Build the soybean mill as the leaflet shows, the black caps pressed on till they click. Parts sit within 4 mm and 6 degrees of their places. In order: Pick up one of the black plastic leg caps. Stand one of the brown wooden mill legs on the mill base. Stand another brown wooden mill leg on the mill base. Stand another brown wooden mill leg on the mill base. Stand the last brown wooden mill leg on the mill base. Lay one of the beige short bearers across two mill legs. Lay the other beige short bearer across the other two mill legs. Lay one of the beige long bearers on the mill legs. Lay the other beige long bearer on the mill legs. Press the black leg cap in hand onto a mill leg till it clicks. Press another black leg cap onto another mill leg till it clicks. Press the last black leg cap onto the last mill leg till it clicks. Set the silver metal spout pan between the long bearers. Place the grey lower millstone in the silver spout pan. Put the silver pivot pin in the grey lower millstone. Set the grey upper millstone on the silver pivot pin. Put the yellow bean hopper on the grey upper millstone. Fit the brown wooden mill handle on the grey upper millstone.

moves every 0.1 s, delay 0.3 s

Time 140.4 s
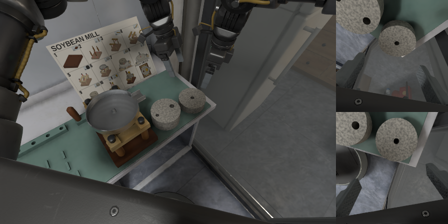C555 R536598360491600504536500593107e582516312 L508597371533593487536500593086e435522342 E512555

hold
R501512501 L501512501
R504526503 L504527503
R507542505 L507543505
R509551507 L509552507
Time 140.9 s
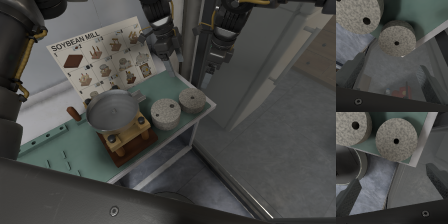C555 R536599361491600504536500593107e582517312 L509598371533593488536499593086e435523343 E512555

R509556506 L509556506
R508553505 L508554505
R505541503500500499500 L506542504
R503528502e496515503 L503529502
R501515501e496508502 L501515501
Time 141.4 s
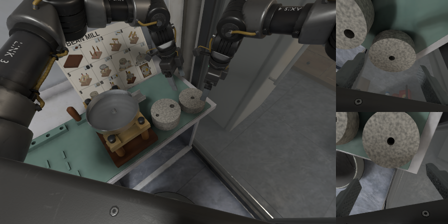C555 R540623363491600503536500593107e583533316 L512623374533593487537500593086e442539345 E512555

Re500502500
hold
hold
hold
hold
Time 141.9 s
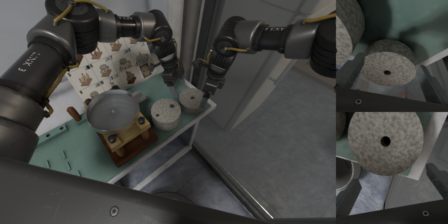C555 R541631364492600503536500593107e582537317 L513631375533594487536500593086e444545346 E512555

R499506500 L500507500499500500500
R499513500 L501514500e505506501
R499520500 L502520500
R500522501 L501522500
R500520500 L501519500
R499514500500500501491 L501514500500499500490
